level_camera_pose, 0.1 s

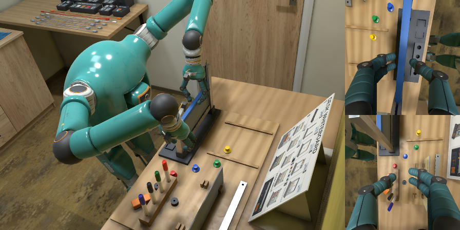R -77 720 701, 6 93 37, 90 11 -43, 26, tips 0 -22 146, 12 21 146, -12 21 147. L -21 793 1002, -6 97 -24, -90 5 44, 29, tips 0 24 145, 12 -22 146, -12 -22 146. Base. Camera 980, -9 65 75, 99 14 0
R481680425506593537590511457026t500500500i500500500m500500500 L495698500494597476410505544029t500500500i500500500m500500500 B500500500

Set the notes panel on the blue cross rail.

R486686416505597525589507455026t500501500i500499500 L496691503493597475410505544032t500501500i500498500m500498500
